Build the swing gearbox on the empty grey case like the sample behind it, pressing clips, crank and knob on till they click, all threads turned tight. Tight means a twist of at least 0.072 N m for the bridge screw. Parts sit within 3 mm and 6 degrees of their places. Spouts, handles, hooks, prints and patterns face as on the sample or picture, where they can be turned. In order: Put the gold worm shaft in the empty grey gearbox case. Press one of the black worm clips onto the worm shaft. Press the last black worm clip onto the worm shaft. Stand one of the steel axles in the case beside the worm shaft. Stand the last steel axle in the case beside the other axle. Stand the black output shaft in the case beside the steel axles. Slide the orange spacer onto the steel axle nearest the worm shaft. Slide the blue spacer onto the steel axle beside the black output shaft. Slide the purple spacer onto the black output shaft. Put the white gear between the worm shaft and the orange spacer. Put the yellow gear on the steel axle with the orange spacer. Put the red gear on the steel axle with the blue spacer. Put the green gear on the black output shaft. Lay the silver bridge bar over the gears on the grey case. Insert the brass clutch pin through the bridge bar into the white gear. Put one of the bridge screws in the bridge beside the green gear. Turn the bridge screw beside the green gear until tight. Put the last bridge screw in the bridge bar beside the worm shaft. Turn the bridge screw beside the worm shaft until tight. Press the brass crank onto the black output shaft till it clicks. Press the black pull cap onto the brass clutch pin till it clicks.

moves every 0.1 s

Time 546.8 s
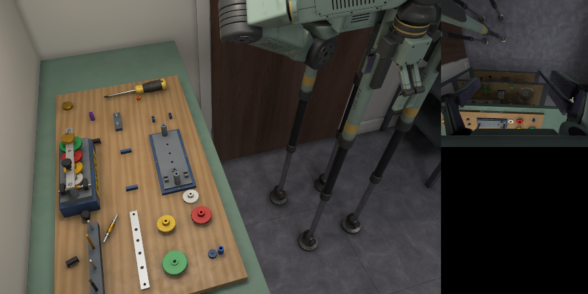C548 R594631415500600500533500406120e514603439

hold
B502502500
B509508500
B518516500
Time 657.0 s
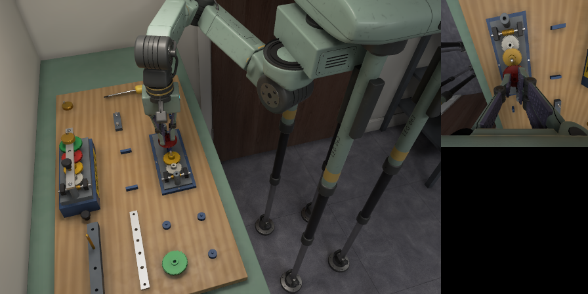C548 R468671417500600500401500488012e484627504

hold
hold
R500501501
R500503501
R500505500
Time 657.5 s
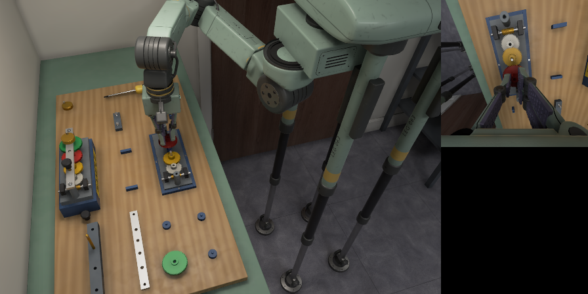C548 R468671417500600500401500488012e485627505

R500505500500500501500
R501506500
R501506500
hold
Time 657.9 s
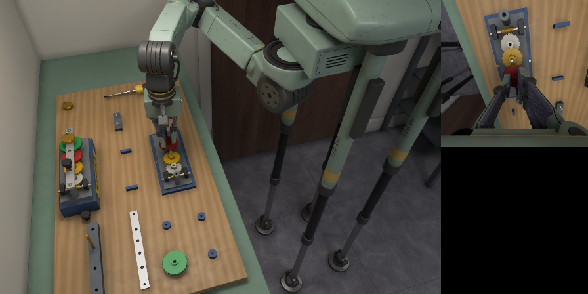C548 R469674417499600500401499488012e485628505

hold
hold
R500504500
R500507500
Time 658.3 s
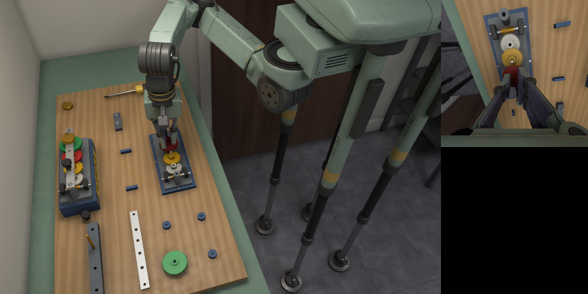C548 R469675417500600500401500488012e485629505

R499509500
R500508500
R500505500
R500503500500500500511
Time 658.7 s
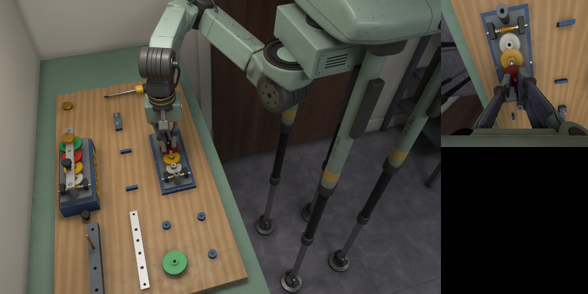C548 R468678417499600500401499488012e484630505

hold
hold
hold
R500499500
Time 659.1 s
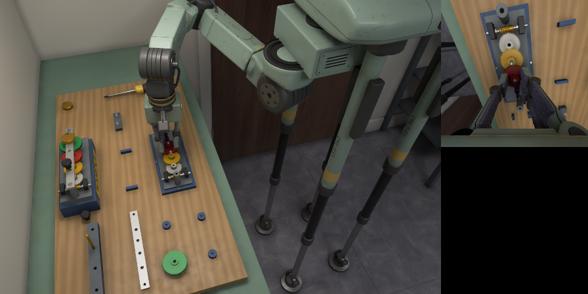C548 R469678417500600500401500488023e484630505

R500494500
R500487499
R501479494
R502475487500500500540
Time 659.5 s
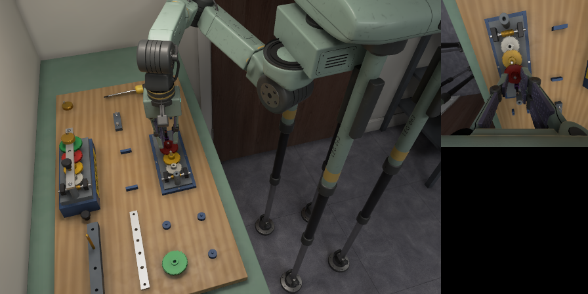C548 R469671416499600500401499488023e484628504

R503483473500500500540
R504492460500500500540
R506498448500500499537
R507499441
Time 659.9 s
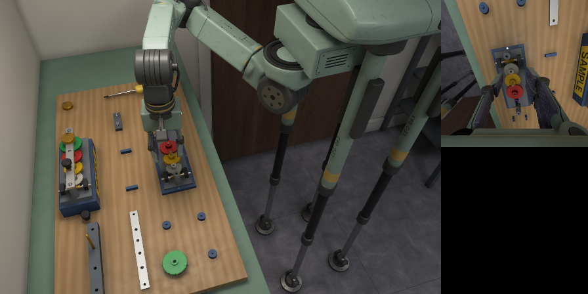C548 R471668398500600500401500488049e475620490

R507500438500500500500
R507501438e473495438
R507501437e473507436
R507504436e479507435
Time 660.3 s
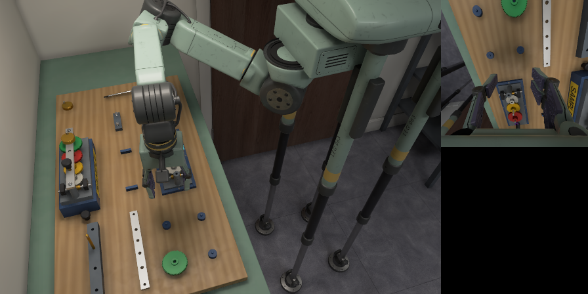C548 R474668371500600501401500488066e464617463

R507512436e487504436
R507520438
R506527445
R505531453
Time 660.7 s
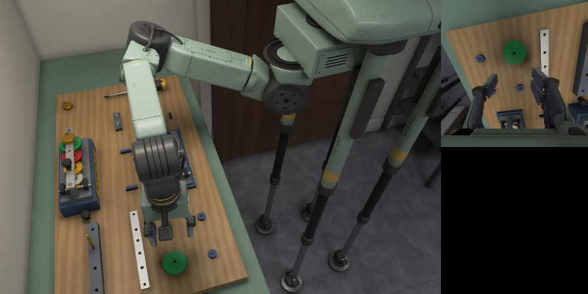C548 R478677347500600501401500488066e460619437

R504526466
R502517479
R500508491
hold
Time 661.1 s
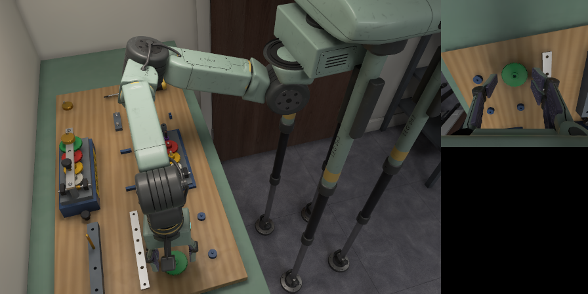C548 R478683339500600500401500488066e460623427

hold
hold
R500504500
R501507499
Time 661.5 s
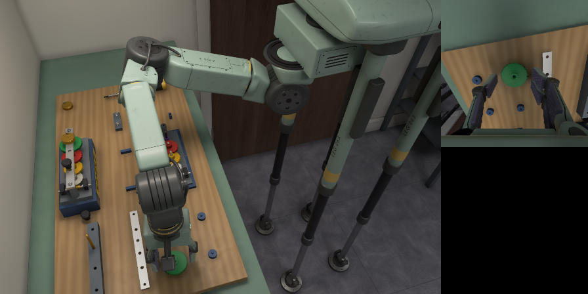C548 R478684339500600500401500488066e460623428

R501509499
R500508500
R499505500
R499503500500500500473
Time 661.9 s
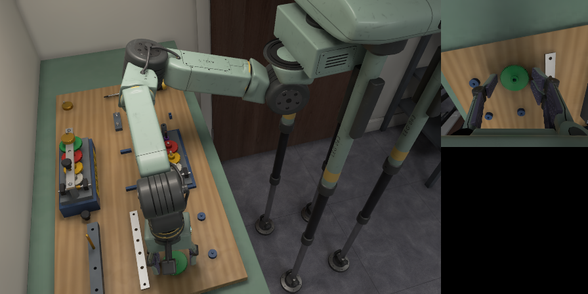C548 R478687339500600500401500488066e459625427

R500501500
hold
hold
hold
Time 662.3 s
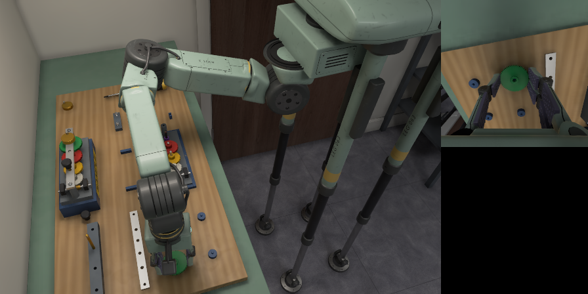C548 R479687339500600500401500488052e459625427

hold
hold
hold
R500499500
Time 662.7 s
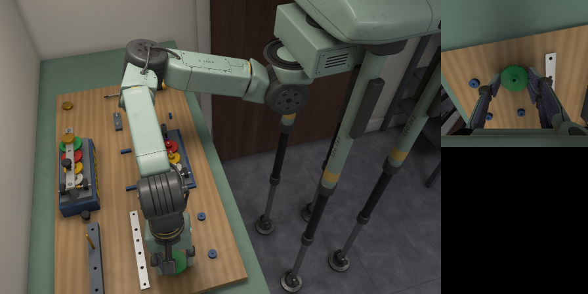C548 R478687339500600500401500488051e459625427

R500494500
R500486501
R499473506
R498463513
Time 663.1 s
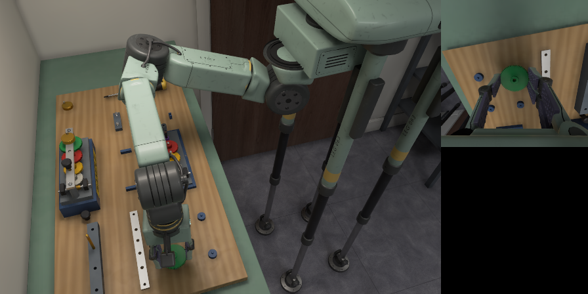C548 R478679340500600500401500488051e460622428

R497461525
R495466537
R493477549
R492489556
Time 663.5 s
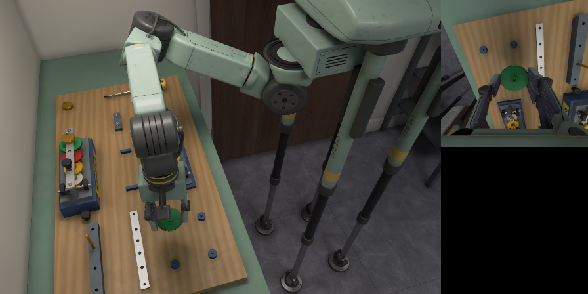C548 R476667357499600499401499488051e461616443

R492497560
R492500560
R492501562
R492501561e516515559
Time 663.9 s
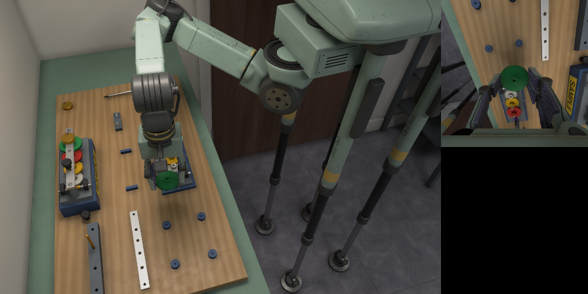C548 R472666382500600499401500488051e465618469

R492501561e519518557
R492500561
R492500561e536504557
R492501559e542499553
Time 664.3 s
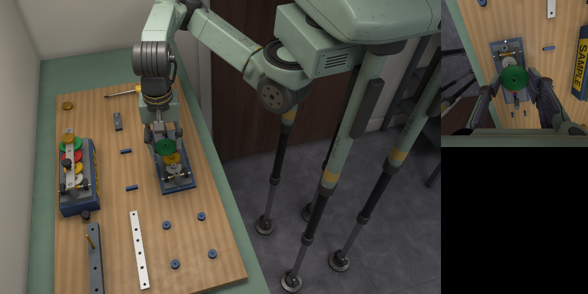C548 R468666408500600499401500488051e476624494

R493503552
R494506544e533507535
R495509530e528497524
R497510519e520495515
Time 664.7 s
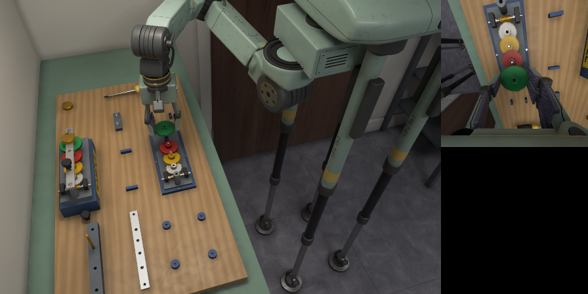C548 R466669424500600500401500488051e490625509

R499507508
hold
R500500500
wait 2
R500501500
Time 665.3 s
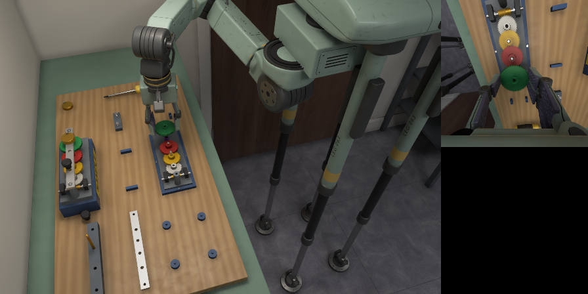C548 R466670426500600500401500488051e492625510

R500502500499501500500
R500503500
R500505500
R500506500
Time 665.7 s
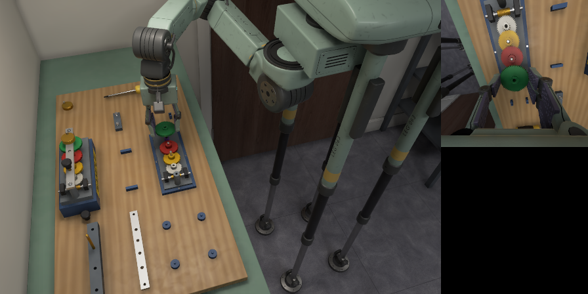C548 R466672426500600499401500489051e493626511

R500506500
R500505500
hold
hold
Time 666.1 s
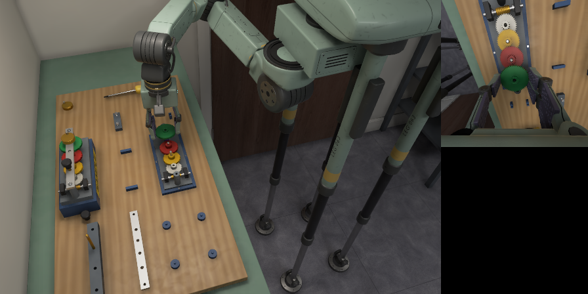C548 R466674426500600499401500489051e492627511

hold
R500501500
R500504500
R500508500
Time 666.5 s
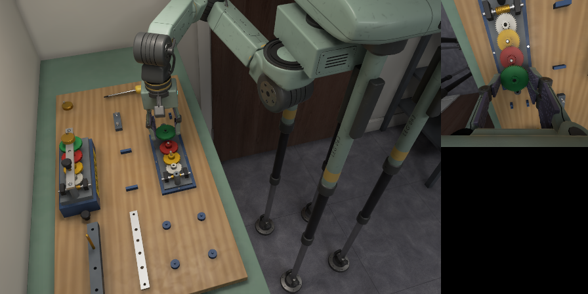C548 R466675426500600499401500489051e492627511

R500510500
R500509500
R500506500
R500503500
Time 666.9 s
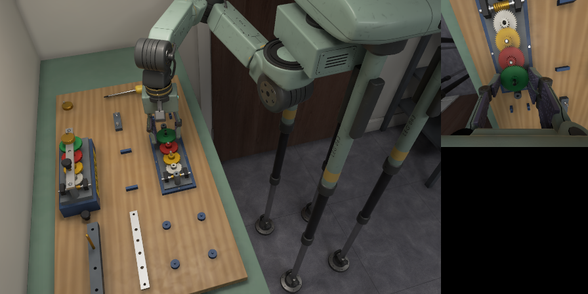C548 R466678425500600499401500489051e492629512

R500502500500500500510
R500501500500500500508
hold
hold
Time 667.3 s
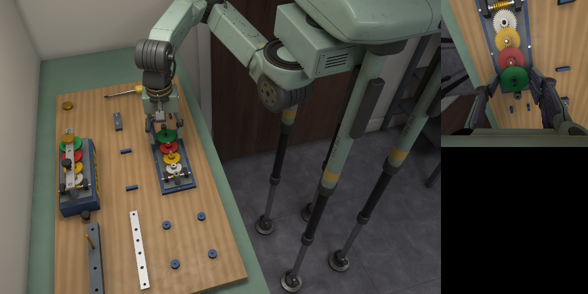C548 R466678425500600499401500489059e492629512

R500499500
R500494500
R500487500
R500479499
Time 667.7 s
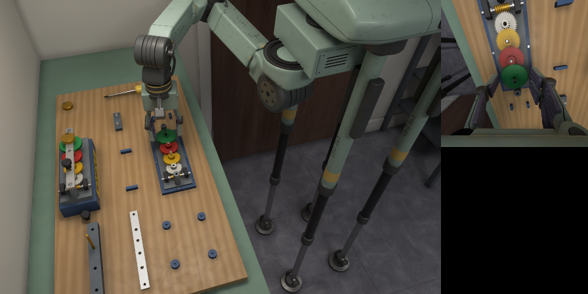C548 R466675425500600499401500489059e492628511

R500475495500499500471
R499481484
R498492472500498500500
R496499457500497500500
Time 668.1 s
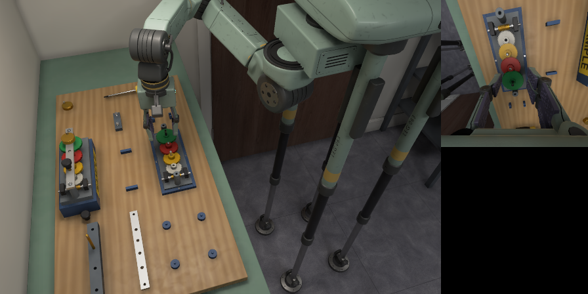C548 R465668417500600499401500487045e488623506

R495500445500497500500
R495500438500497500500
R496500436500497501500
R496500435500496501500e467495440
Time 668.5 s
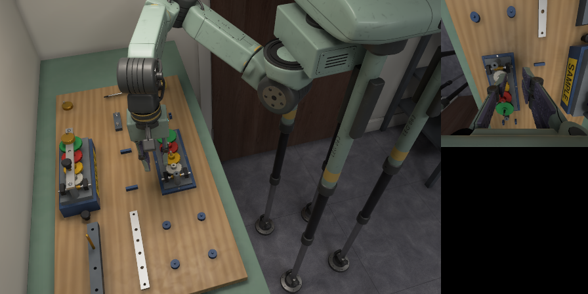C548 R464668391500600500402500482030e473616484

R495500436499496500500e467510438
R495501434499496500500e472511436
R495505434499497500500e480506436
R495513434499497501500
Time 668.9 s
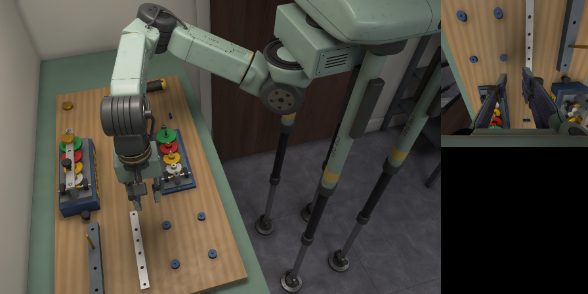C548 R462669364501600500403501477030e462619457

R495523435499497501500
R495531441499497501500
R496533450499497501500
R497526465
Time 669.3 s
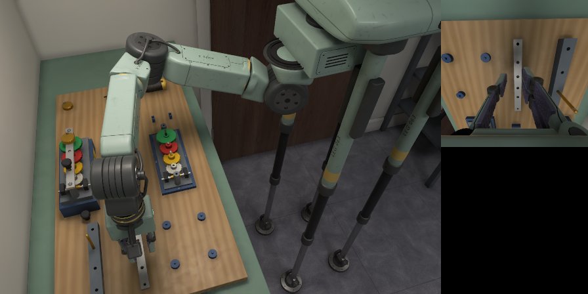C548 R461681341500600500404500473030e459624433

R498518478499499500500
R498509490499499500500
hold
hold
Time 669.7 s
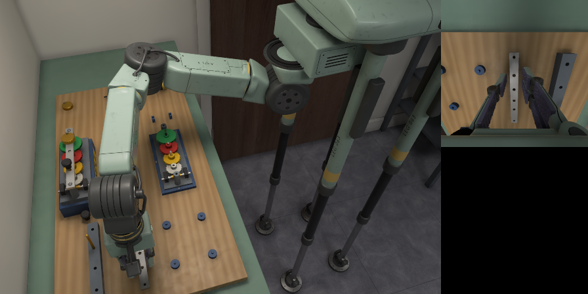C548 R461684337500600500404500472030e459627427

hold
R500503501
R500506501
R500508500
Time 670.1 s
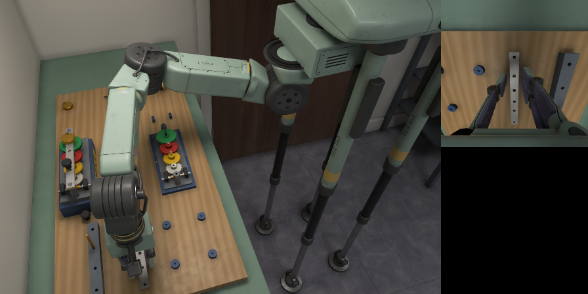C548 R461686337500600500404500472030e459627428

R500507500
R500505500
R500502500500500500478
R500501500
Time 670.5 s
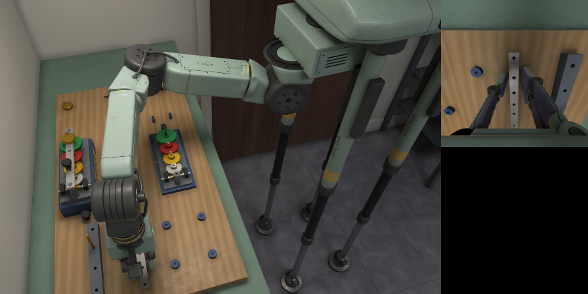C548 R460688337500600500404500472027e458628428

hold
hold
hold
hold
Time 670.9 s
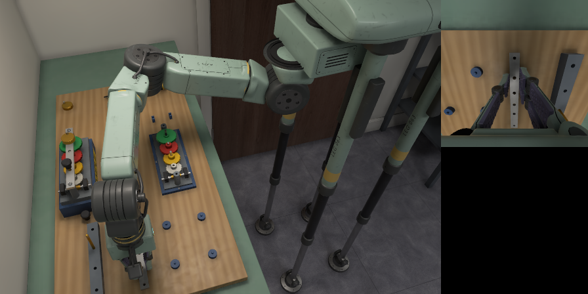C548 R460688337500600500404500472018e458628428

hold
hold
R500499500
R500493500
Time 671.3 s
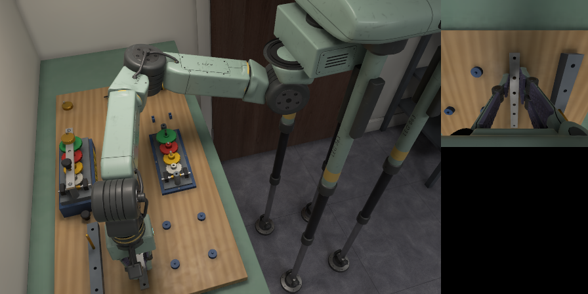C548 R460688337500600500404500472017e458628428

R500486501500501500500
R501473505500505500500
R501463511500511500500
R502459521500521500500
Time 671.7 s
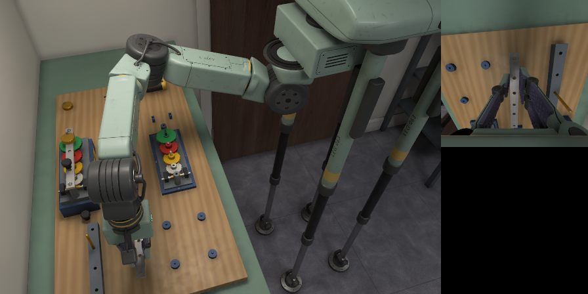C548 R461676340500600499402500482017e460623430

R502461532500532500500
R503472540501540500500e504486537
R503485544501544499500e502497541
R503495545501547499500e503500544
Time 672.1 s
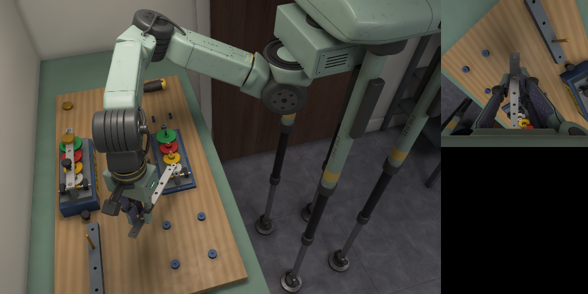C548 R462665357499600499409500540017e461616445

R503499547501548499500e504503545
R504500547500548499500e509498546
R503501547500548499500e511501546
R503501547501548499500e513502545
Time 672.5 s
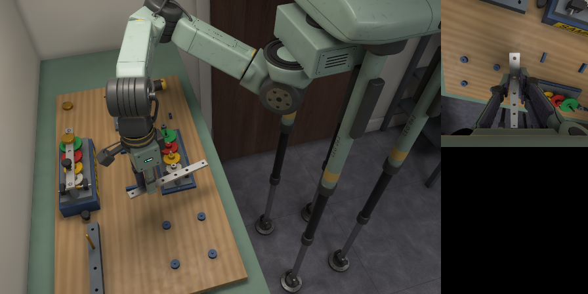C548 R463665377499600499456501590017e465616465

R503501546501547499500e517499544
R503501547501548499500e521497544
R503500547500548499500e521504543
R503500546500547499500e525502542
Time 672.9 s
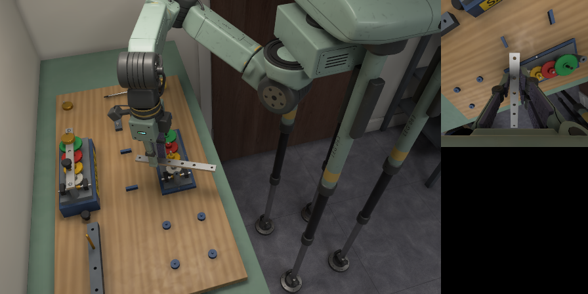C548 R464665396499600499524501597017e473617484

R503501546501547499500e533493541
R504501546501547499500e535495539
R504500545500547500500e532505537
R502503542500543500500e531506533
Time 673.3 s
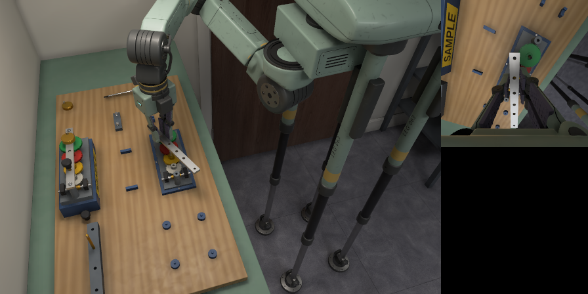C548 R465666416499600499580502560017e486616501

R502506536500537499500
R502508525501526499500
R501509515501516500500
R500507507500508500500
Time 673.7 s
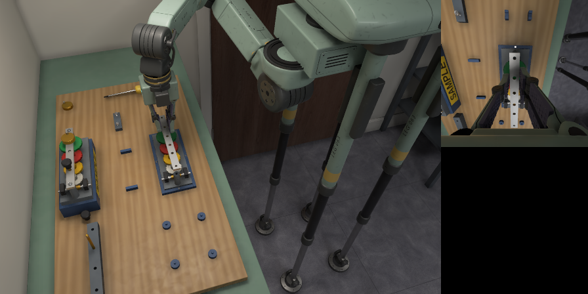C548 R466669425499600500596501529017e497616510

hold
hold
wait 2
R501500499501499499500
R501502499
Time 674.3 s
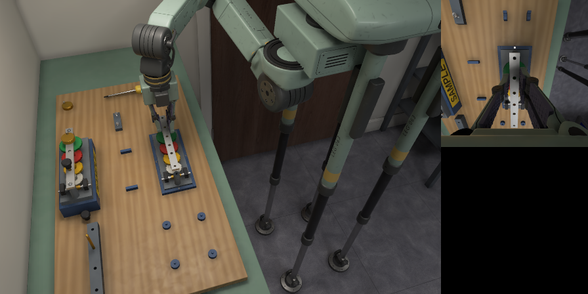C548 R466669425500600500596500529017e497616510

R500504499
R500505500
R500506500
R500506500
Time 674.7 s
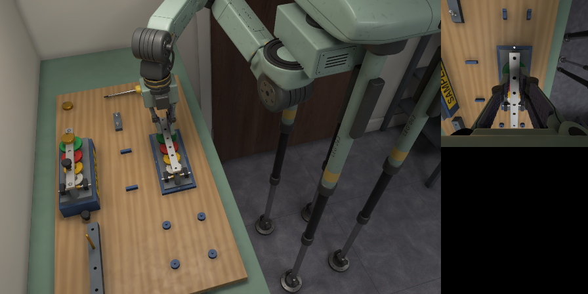C548 R466672425500600500596500529017e497616510

R500506500
R501506500
R501506500
R500505500
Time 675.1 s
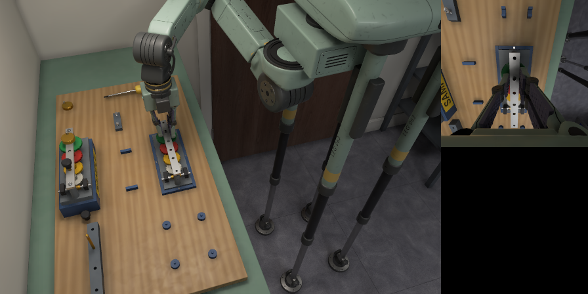C548 R466674425500600500596500529017e496617510

hold
hold
hold
R500500500500500500510
R500500500500500500506
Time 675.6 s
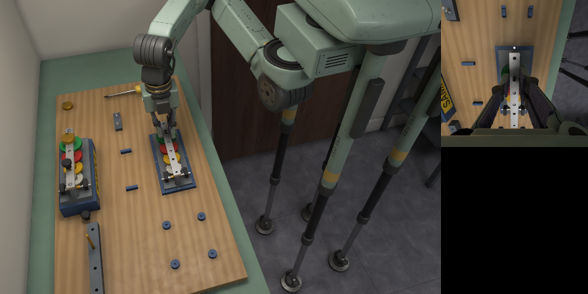C548 R466675425500600500596500529018e496618510

hold
hold
R500497500
R500491500
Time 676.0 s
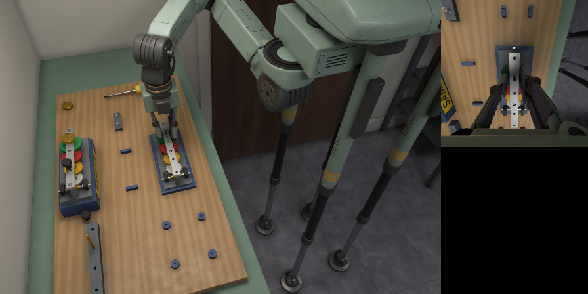C548 R466674425500600500596500529024e496617510

R499483499
R499476497
R497478491500500500494e494492491
R493487481
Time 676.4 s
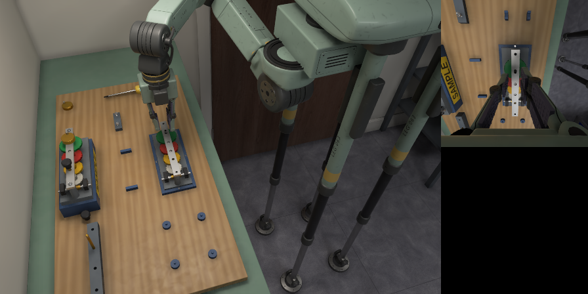C548 R466666424500600500596500529023e496614508

R486495468e472493474
R481499456e457503463
R478500447e454505455
R477501443e460499449
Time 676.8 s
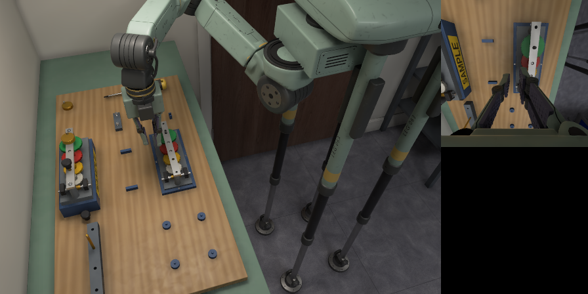C548 R458665406501600500596499529018e480614493

R477500441e467494446
R477500440e470496443
R476501441
R475501440
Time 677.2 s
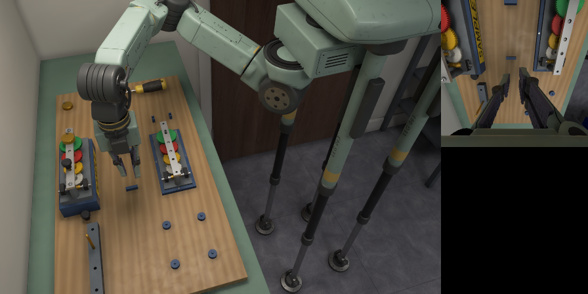C548 R449665382501600501596499529018e468612469

R475500439
R475500439
R477501444
R480501451
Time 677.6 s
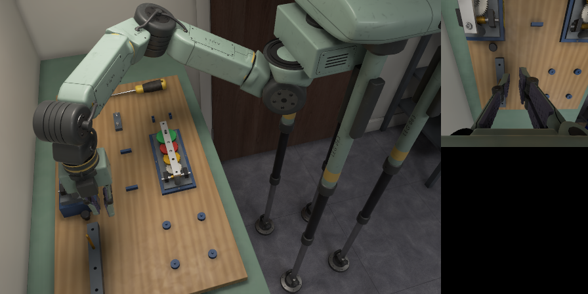C548 R440665359501600501596499529018e462614443

R484502463
R488505475
R493506487
hold
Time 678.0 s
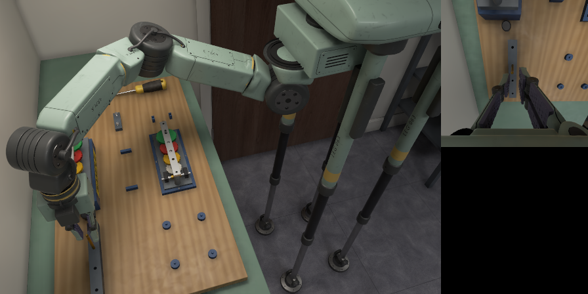C548 R435666345501600501596499529018e462616430

hold
R500500500
hold
R499502500
